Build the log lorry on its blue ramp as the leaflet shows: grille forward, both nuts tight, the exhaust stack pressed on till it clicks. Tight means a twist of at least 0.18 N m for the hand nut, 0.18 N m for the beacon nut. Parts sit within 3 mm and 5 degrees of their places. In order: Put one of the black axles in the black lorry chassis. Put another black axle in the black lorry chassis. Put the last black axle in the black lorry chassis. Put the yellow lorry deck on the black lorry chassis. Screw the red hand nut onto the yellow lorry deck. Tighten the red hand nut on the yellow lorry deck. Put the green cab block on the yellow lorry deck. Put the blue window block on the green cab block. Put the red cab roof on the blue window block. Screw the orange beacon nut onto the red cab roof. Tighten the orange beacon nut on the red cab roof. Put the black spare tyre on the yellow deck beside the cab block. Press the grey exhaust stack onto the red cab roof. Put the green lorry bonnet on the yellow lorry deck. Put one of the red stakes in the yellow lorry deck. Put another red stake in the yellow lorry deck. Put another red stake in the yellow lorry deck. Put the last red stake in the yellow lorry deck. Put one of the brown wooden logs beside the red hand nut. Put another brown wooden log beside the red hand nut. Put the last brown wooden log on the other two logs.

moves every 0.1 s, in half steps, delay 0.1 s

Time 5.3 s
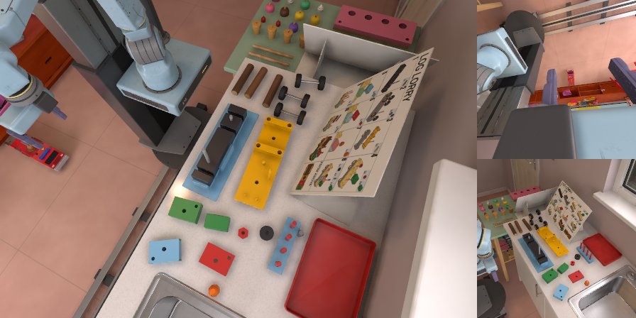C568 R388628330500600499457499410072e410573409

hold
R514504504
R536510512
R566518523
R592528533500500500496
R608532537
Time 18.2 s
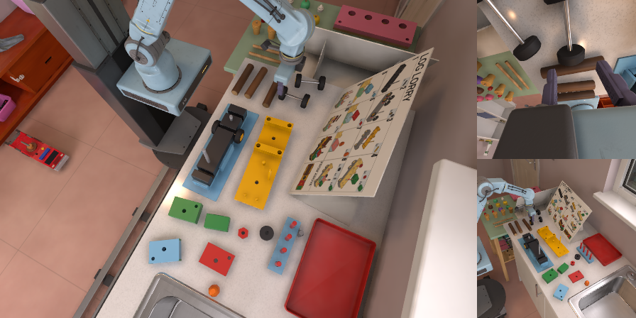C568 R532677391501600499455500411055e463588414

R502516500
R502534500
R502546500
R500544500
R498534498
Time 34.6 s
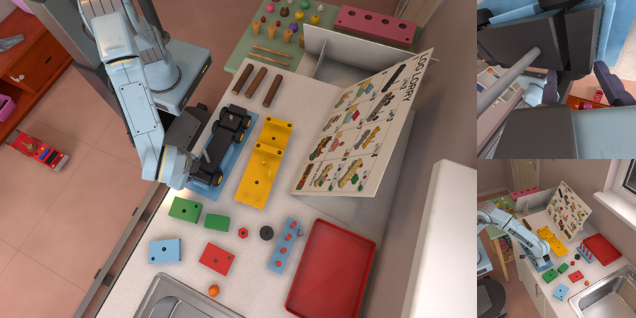C568 R458677321518591537460541418052e429593372

R508378502
R524388506496498502494
R564430513488496506500
R598480523482496510490
R614524527480496510500
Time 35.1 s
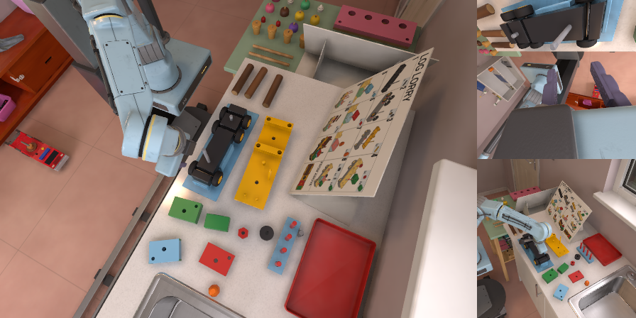C568 R464649321516593532460536416046e429587380

R614546527478496510495
R610554525478496510500
R610556525478496508494
R612556527476496508500
R606554525478498508500
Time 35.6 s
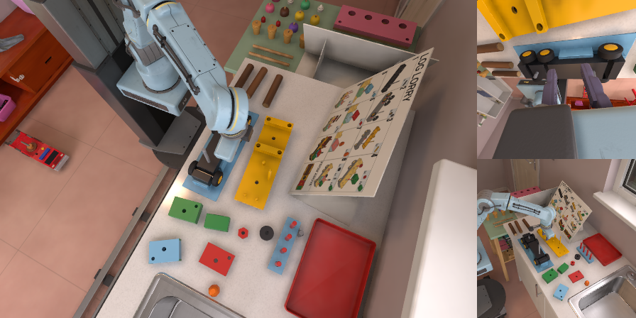C568 R495660328506599514461515409030e445590385

R586558519482498506500
R558560511486498504500
R528544506
R510528504
R500512500500500500500
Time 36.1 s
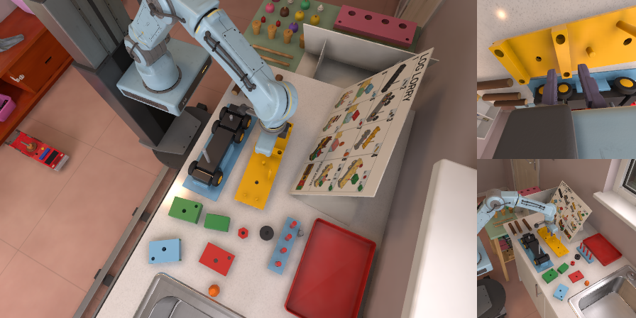C568 R515674333501600499463500407030e460596387

hold
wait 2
R500500500
hold
hold
R500522500
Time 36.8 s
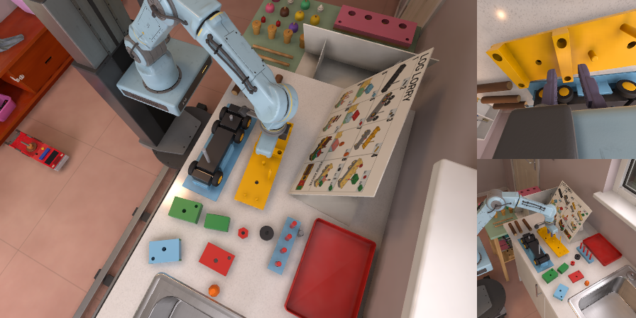C568 R515676333501600499463500407030e460597387

R498540500
R498540498
R496526496
R498514496
hold
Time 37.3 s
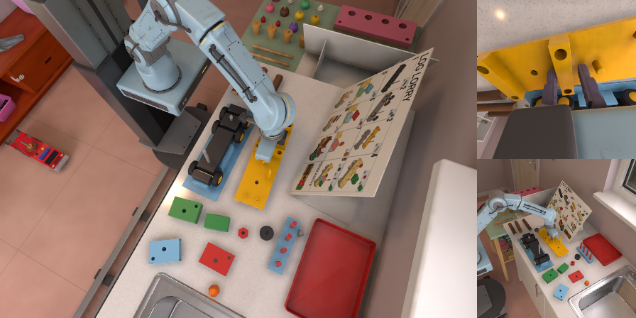C568 R515684332501600499463500407030e461599385

hold
R500500500500500500470
R500500500
hold
hold
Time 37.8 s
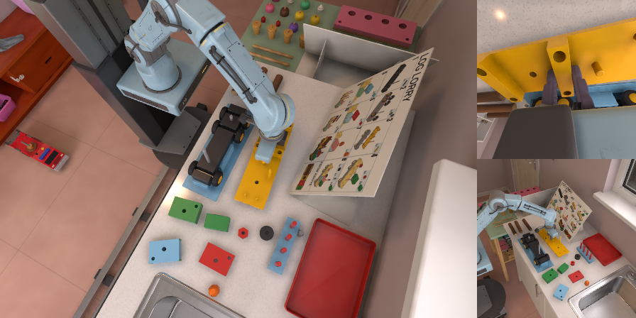C568 R515684332501600499463500407021e462599385

hold
hold
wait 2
R500478500
R500452500
R494422502
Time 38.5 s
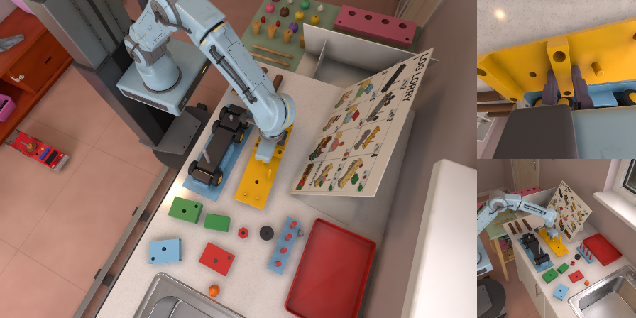C568 R515683332501600500463500407020e461599385

R488402504
R470394512500502500500
R450402521500504502500
R428418531500504502500
R414436537500504500500
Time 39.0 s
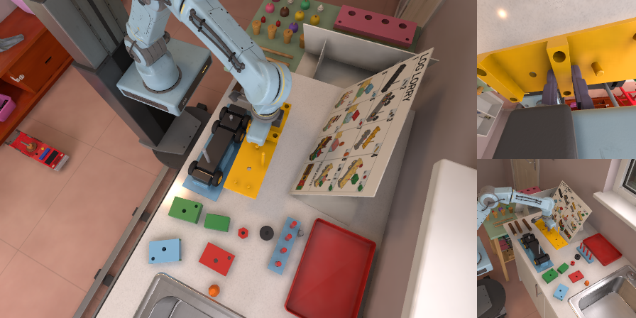C568 R508658335500600499461499408020e452589393

R406448537500504500500
R406458539500504500500
R422484533500504502500
R444508523500504502500
R474522510
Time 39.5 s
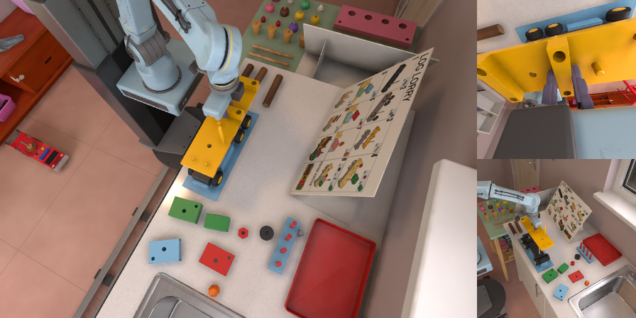C568 R485645345501600499458499409020e434577407

R492520504
R500510500
hold
hold
hold
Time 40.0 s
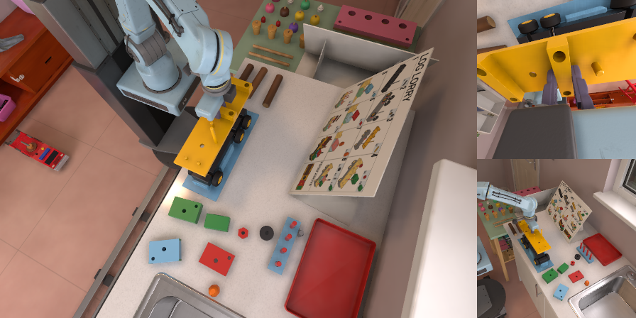C568 R481649346500600499457499410020e432576408

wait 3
R500510500
R498520500
R498526500
R500528500
R500544500
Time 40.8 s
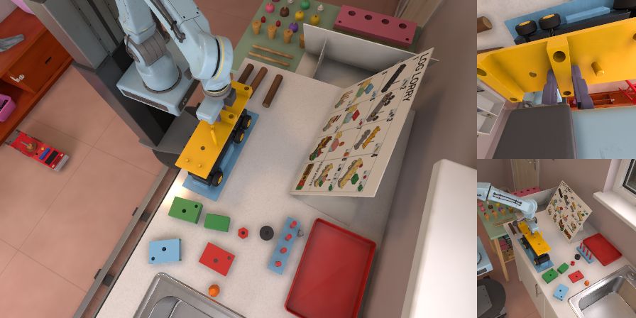C568 R481654346500600499457499410020e433576407

R500558500
R500558500
R500550500
R500540500
R500532500
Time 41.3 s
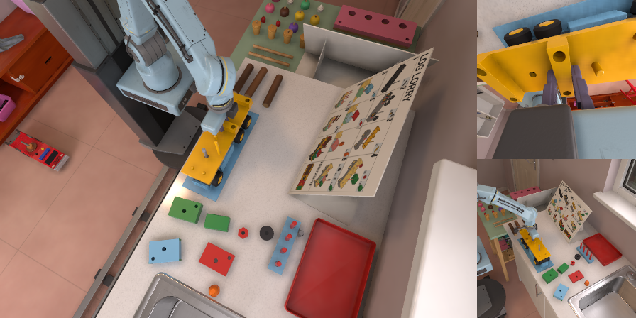C568 R481668346500600499457500410020e436578403

R498526500
R498522500
R500514500
hold
hold
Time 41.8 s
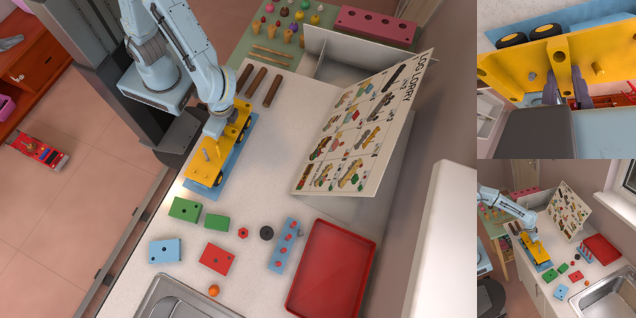C568 R481674346500600499457500410020e438580401

hold
hold
hold
R500502502500500500510
R500502502500500500506
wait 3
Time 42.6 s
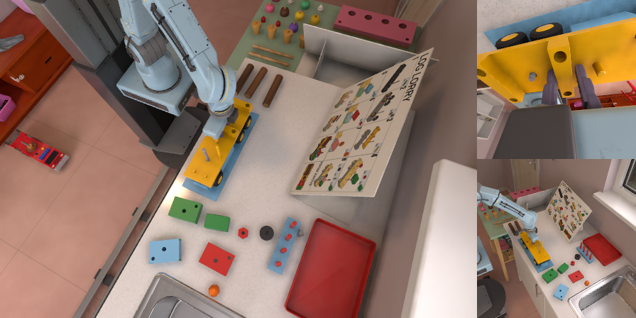C568 R481674346500600499457500410026e438580401

hold
R502476500
R502448500
R500418502
R500402500
R500404498
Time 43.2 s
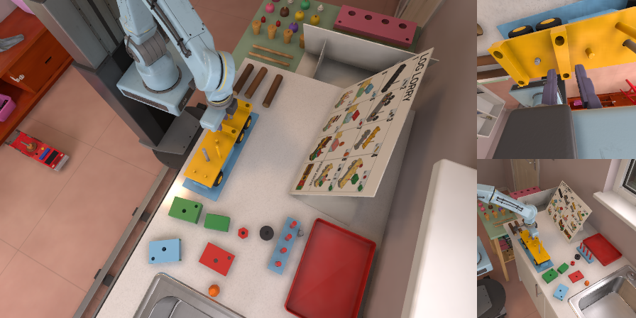C568 R481660346501600499457499410026e435578405

R500424498
R500460498
R500492500
hold
R500504500
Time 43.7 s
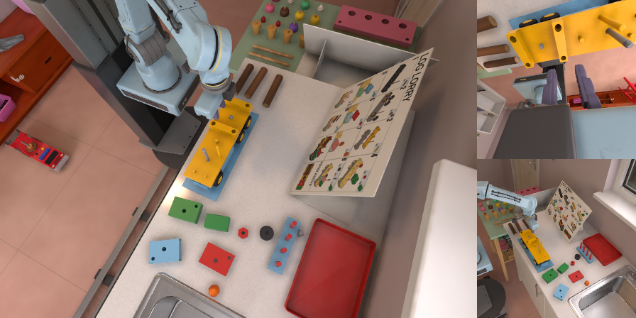C568 R481647346501600499457500410026e432576408

R500502500
hold
hold
B500495500
B500486500
B500475500
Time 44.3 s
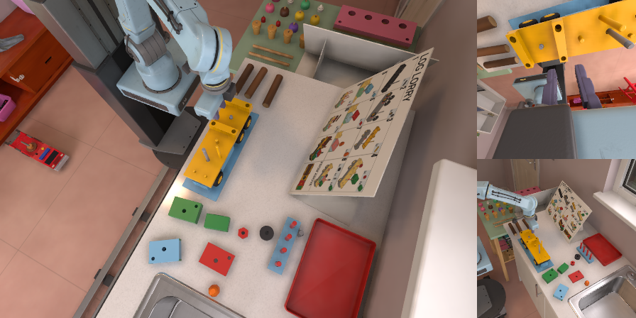C568 R481647346500600499457499410026e431576408

B500465499
B500456499
B499449500
B499444500
B500439499
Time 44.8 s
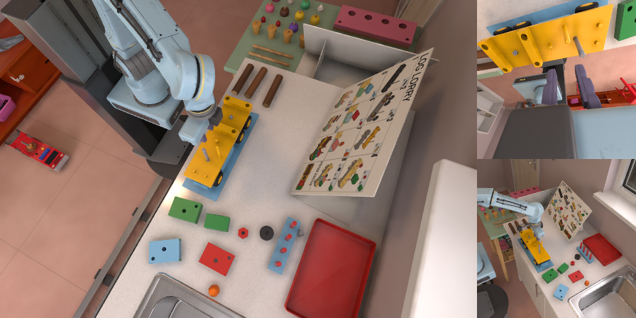C568 R472648327500600499457500410026e423576389

B500436499
B500436499
B500437499
B500438500
B500441500
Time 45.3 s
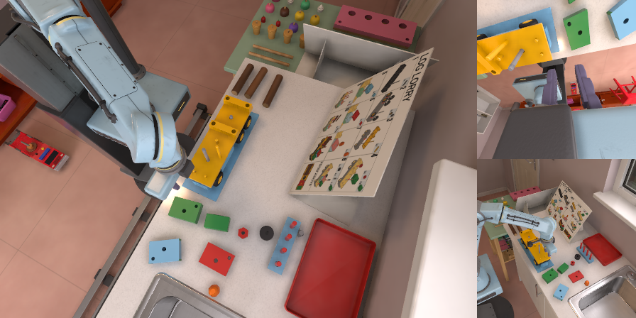C568 R457647296501600499456500410026e408576358

B499447499
B500454499
B501462500
B500471500
B499480500
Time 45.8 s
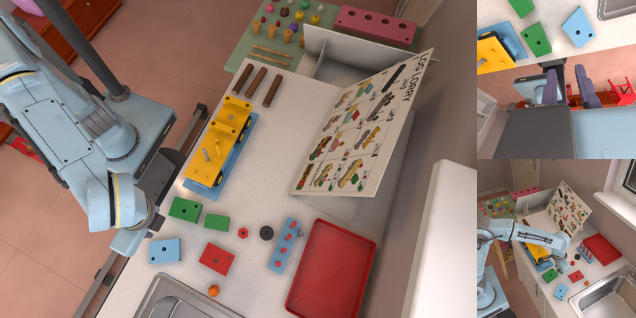C568 R445648270500600500456500410026e396576333

B500491500
hold
hold
hold
hold
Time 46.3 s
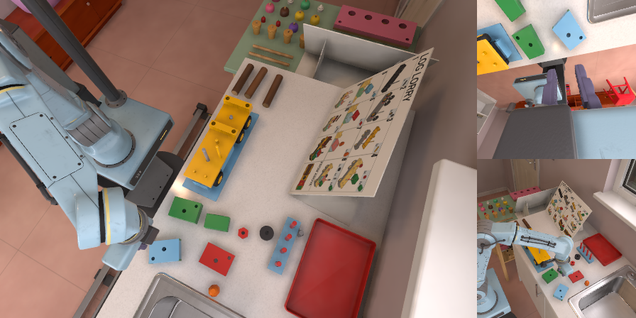C568 R443647266501600499456500410026e394576328

hold
hold
R518510504500496500500
R542524505500492500503
R568538509500488500500
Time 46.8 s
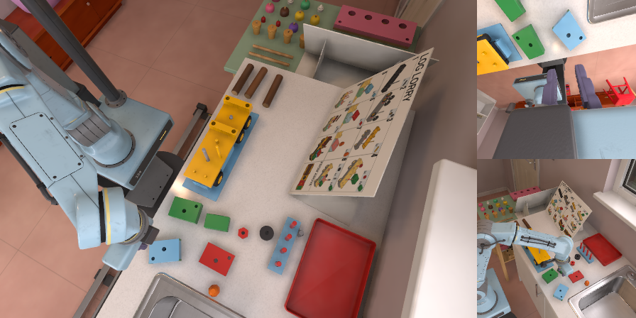C568 R444648266501600499457500410026e395576328

R586550513500484500500
R598554515500482500500
R600556515500480500508
R598556515500482500500
R598556515500482500500
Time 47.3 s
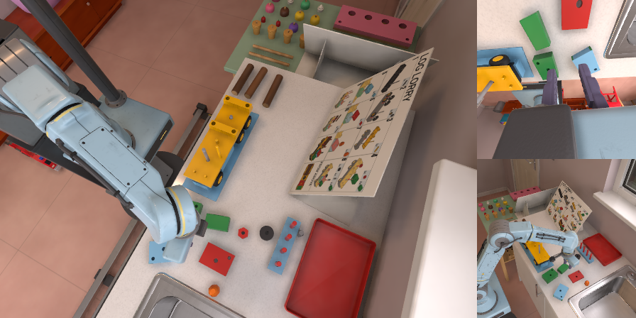C568 R468661270500600500472500404036e410584321

R598560515500482500500
R590562513500484498500
R562562509498488498500
R532560506
R512544502500498500500
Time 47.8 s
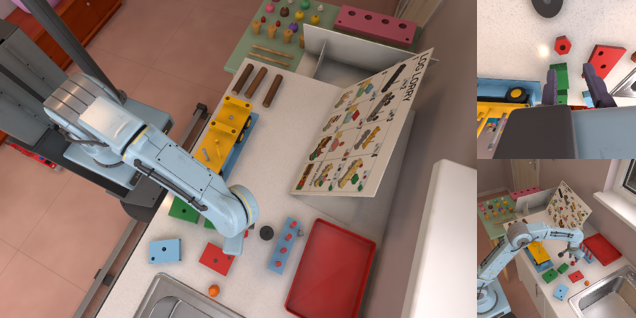C568 R492678273500600499487499401037e428597315

R502526498
R500510498
hold
hold
hold
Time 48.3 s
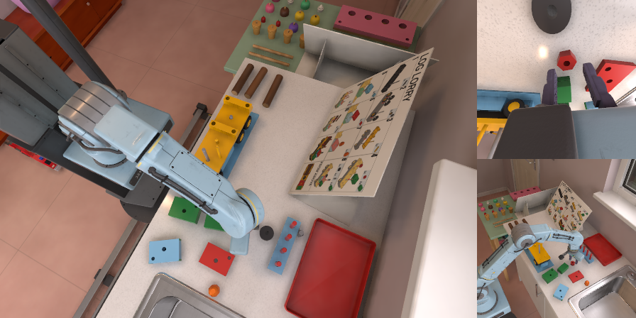C568 R494685274500600499488499401037e431600313

hold
R500520502500500498500
R500538502500498498500
R500536498
R500522494
R500510496
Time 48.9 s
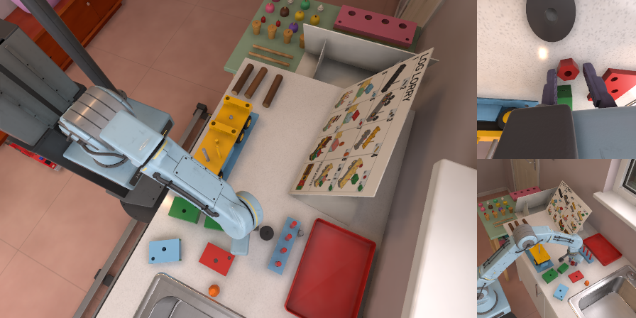C568 R494691273501600499489500401037e432601312

hold
R500500500
R500500500500500500463
hold
hold
hold
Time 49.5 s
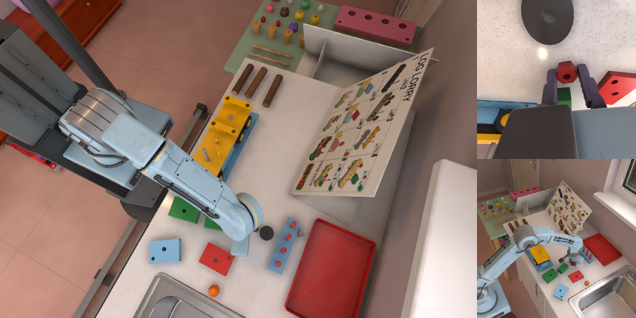C568 R494692273501600500489500401027e433602312

hold
hold
hold
hold
R500474500
R500448504500494500500
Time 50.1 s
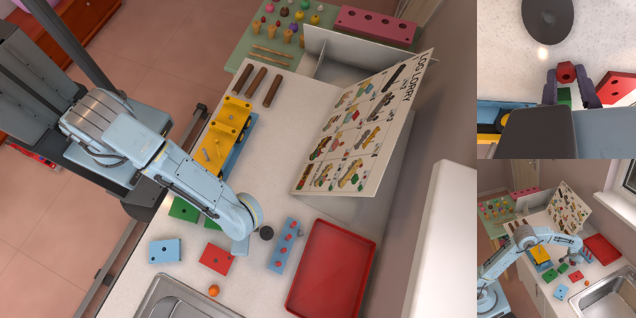C568 R494692273500600500489500401026e433602312

R496424522500472500500
R497414542500448500500
R495434560500428500500
R493464574500412500500
R493480578500402500500
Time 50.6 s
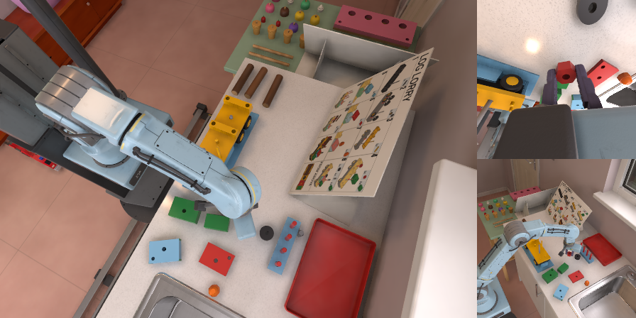C568 R493673283501600499532499405026e425593317

R491482580502400500500
R491484580502402500500
R493484578500404500500
R493484580500400500500
R493484580502402500500
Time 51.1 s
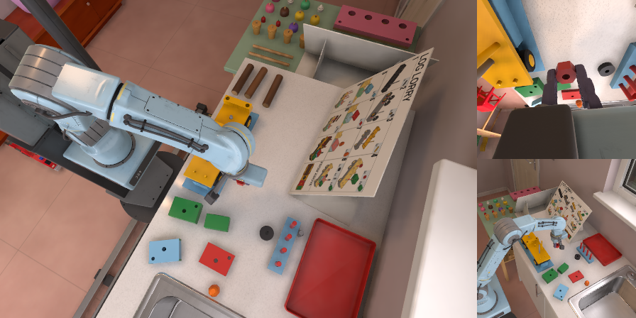C568 R490668306500600500596499471026e417587322

R493484578502404500500
R491484578500402500500
R493484580500400500500
R493484578500402500500
R493486578500404500500
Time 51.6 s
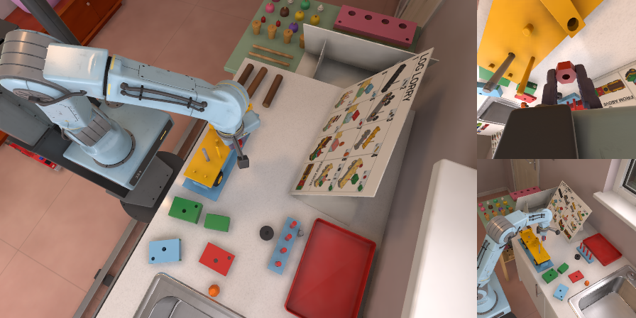C568 R488664328500600500580500560026e413583327

R493486574502408500500
R495488556502428500500
R496494536500454502500e502502494
R498496528500464502500e506512466
R498496526500466500500e509524440
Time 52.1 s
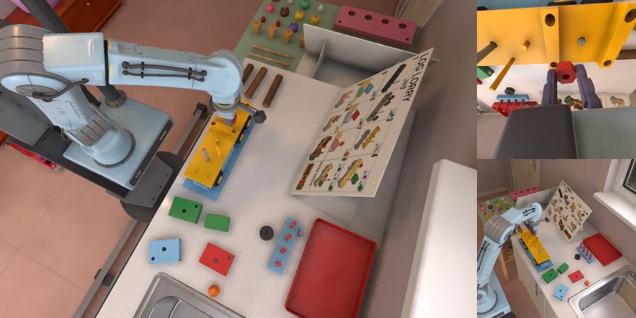C568 R487661343500600499525501597026e412582328

R496494526500466500500e515536426
R498502528500466500500e525544426
R498524530502464498500e537554428
R498540526500468500500e541556441
R498536514500482500500e530538468
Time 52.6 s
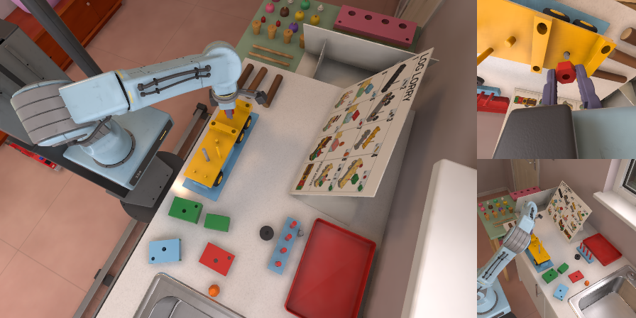C568 R486664351500600500491500600026e418592310

R500522506e512516488
hold
R500502500
hold
hold
hold
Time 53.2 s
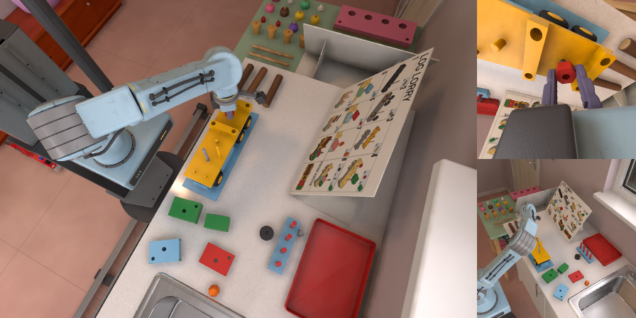C568 R486668352500600500487500599026e422597306

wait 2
R504510498
R506518496
R504520496
R502514500
R500508500
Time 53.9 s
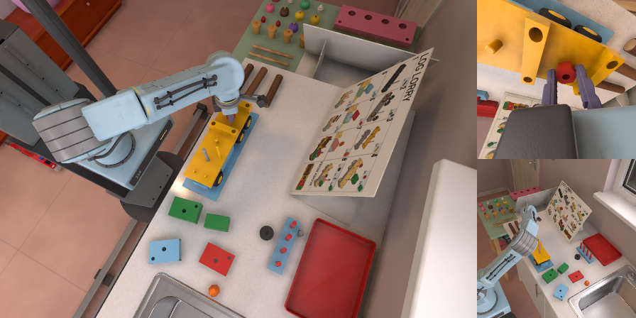C568 R487672352500600500487500599026e423599305

hold
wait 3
R498502500500522500500
R496502500500548500500
R492502500500574500500e484474524
R490504502500594500500e478464538
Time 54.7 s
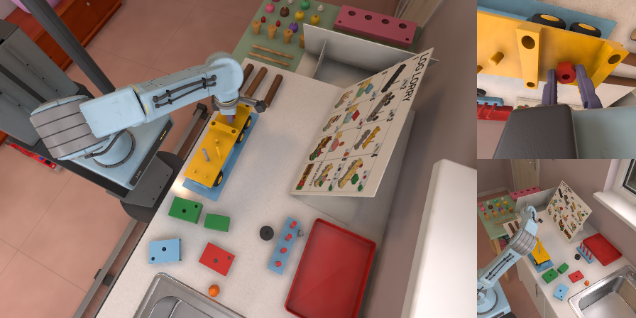C568 R486672352500600500511500599026e422597306

R490504504500602500500
R492504506500604500500
R494504506500604498500
R494504508500604498500
R496504508500604498500
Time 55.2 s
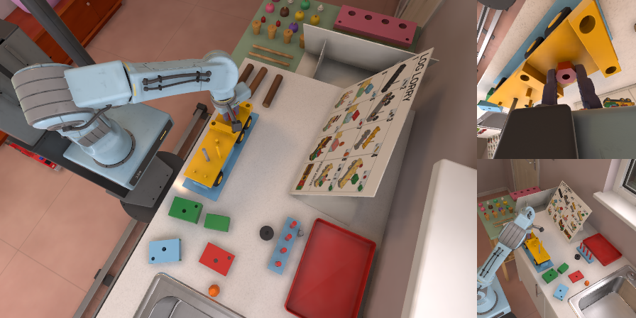C568 R484672353500600500588500548026e418589316

R498504508500602498500e494484530
R500504508500604498500
R502504508500606500500
R504504508500610500500
R506504508498610500500
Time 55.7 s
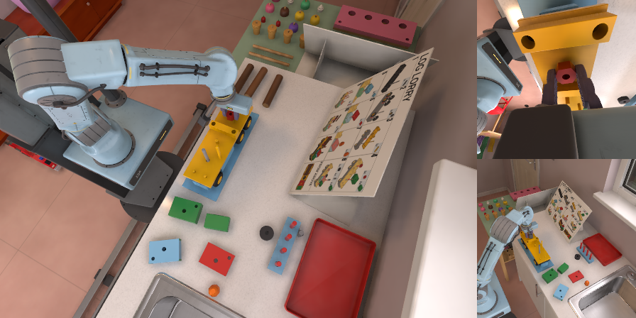C568 R483672356500600500588500453026e416585326

R508504504498608500500
R508504502498610500500e504496526
R510504500498610500500
R510504498498608500500
R508504496498608500500
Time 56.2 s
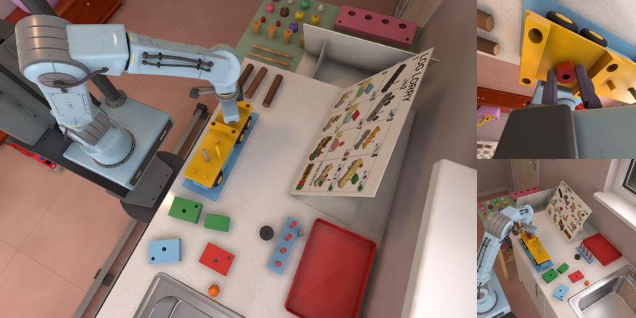C568 R486672358501600500505500400026e417583334

R508504494498608500500
R508504492498608500500
R506504490498608502500
R506506488500610502500
R504506488500608502500e504500512
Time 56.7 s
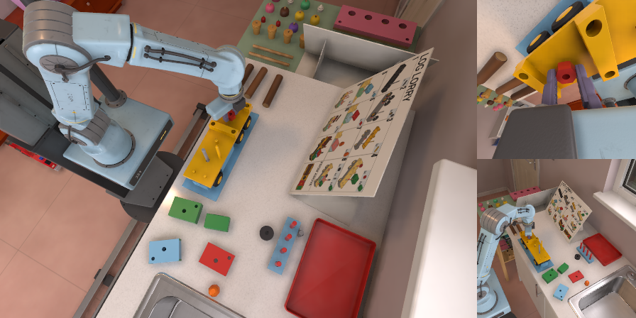C568 R489672356501600500417501444026e418582341

R500506488498608502500e502500512
R498506488500608502500
R496506488500606502500
R494506490500610502500
R492506490500608502500
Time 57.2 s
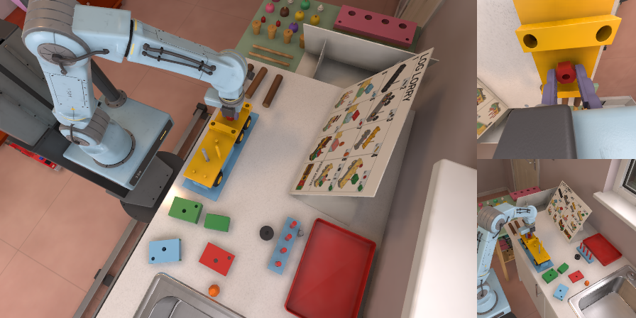C568 R489672353501600500409501542026e418582346

R492506492500608502500
R490506494500608502500
R490506496500606500500
R492506498500594500500
R494506500500572500500
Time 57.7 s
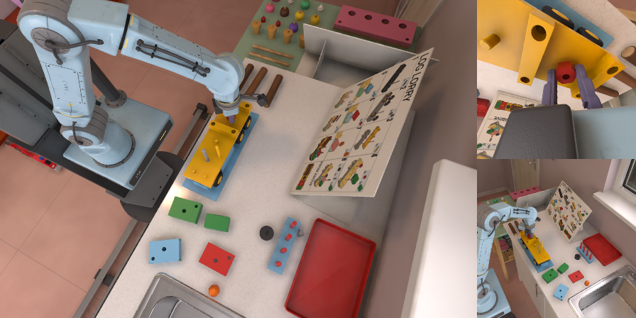C568 R487672351501600500487501599026e416580352

R496506502500544500500
hold
hold
hold
hold
R500506500500500500511
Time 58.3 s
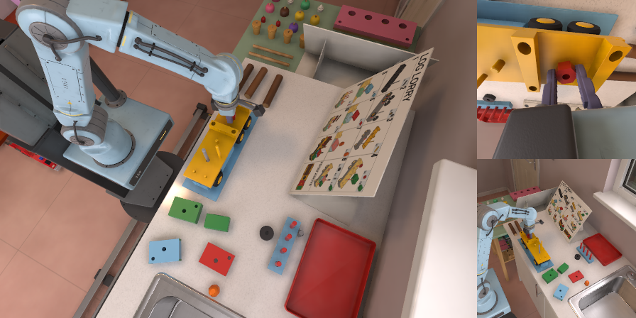C568 R486672351501600500515500599026e415580354

hold
R500506502
hold
R500500500
R500500494
R500500490502494500500e502500486
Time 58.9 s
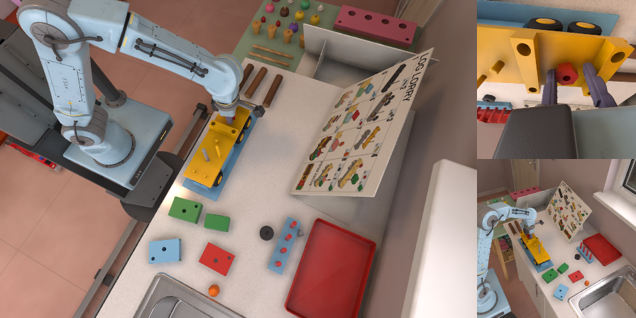C568 R486673351501600499515500599037e415580354

R504498492500474500500
R508498496500450500500
R512500504500420500500
R514502504500398500500
R514500508500392502500
